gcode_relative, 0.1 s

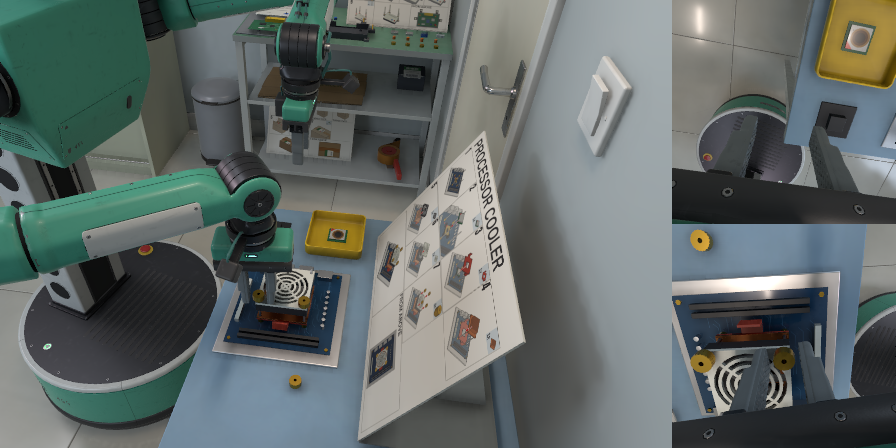R 627 -243 79, 1 0 -100, -93 -37 -1, 27. L 552 72 139, 0 -1 -100, 25 -97 1, 48. Camera 909 -684 675, -26 71 -66, 93 37 4

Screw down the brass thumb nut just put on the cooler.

T1 G91 G1 X0.0 Y0.0 Z0.0 A-0.1 B0.3 C12.4 S27.4
